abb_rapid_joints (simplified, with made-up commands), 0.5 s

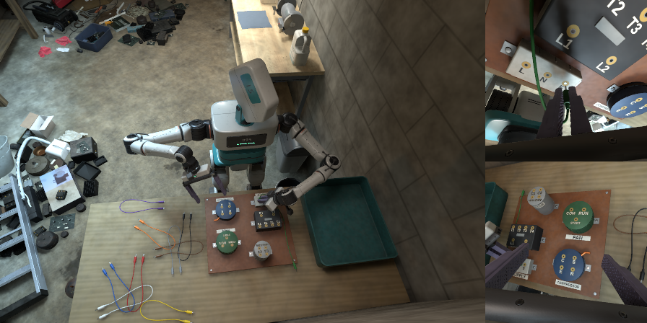R joints 110 77 -78 134 -77 76 -114, 395 -204 266, 44 37 -82, 1 -91 -41, 128. L joints 80 37 -84 100 -69 83 104, 368 66 79, -36 -35 -86, 69 -73 0, 11. Torso joints 375. Base. Camera 892 -193 1411, -50 12 -86, 15 99 6
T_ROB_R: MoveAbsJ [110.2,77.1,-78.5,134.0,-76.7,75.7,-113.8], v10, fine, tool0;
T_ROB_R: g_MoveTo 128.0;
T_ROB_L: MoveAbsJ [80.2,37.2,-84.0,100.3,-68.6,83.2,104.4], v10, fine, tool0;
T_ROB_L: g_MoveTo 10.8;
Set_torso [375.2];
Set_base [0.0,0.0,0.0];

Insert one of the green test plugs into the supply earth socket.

T_ROB_R: MoveAbsJ [110.2,77.0,-78.5,133.9,-76.8,75.8,-113.7], v10, fine, tool0;
T_ROB_L: MoveAbsJ [78.9,37.2,-84.7,99.9,-69.7,82.2,103.6], v30, fine, tool0;
T_ROB_L: g_MoveTo 0.3;
